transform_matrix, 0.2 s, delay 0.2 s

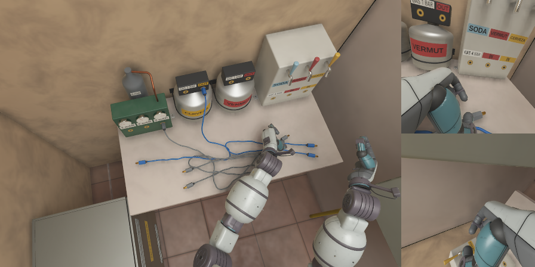R 697 -122 358, 95 19 25, 31 -61 -73, 17, tips 24 32 133, 25 85 136, 9 54 93. L 793 79 43, 32 -60 -73, -88 -48 1, 16, tips 24 -32 133, 26 -83 135, 9 -54 93. Base. Camera 311 420 1243, 36 3 -93, 9 -100 0
right matrix: -0.015 0.309 0.951 0.697 -0.771 -0.609 0.185 -0.122 0.637 -0.730 0.247 0.358; gripper: 0.017; thumb: 0.024 0.032 0.133; index: 0.025 0.085 0.136; middle: 0.009 0.054 0.093
left matrix: 0.352 -0.880 0.320 0.793 -0.642 -0.476 -0.601 0.079 0.681 0.006 -0.732 0.043; gripper: 0.016; thumb: 0.024 -0.032 0.133; index: 0.026 -0.083 0.135; middle: 0.009 -0.054 0.093
base: 0.000 0.000 0.000

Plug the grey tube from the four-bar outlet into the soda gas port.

right matrix: -0.015 0.309 0.951 0.697 -0.772 -0.608 0.186 -0.123 0.636 -0.731 0.248 0.358; middle: 0.009 0.054 0.092
left matrix: 0.390 -0.849 0.356 0.805 -0.620 -0.528 -0.581 0.053 0.681 0.006 -0.732 -0.001; gripper: 0.011; thumb: 0.024 -0.034 0.134; index: 0.026 -0.082 0.135
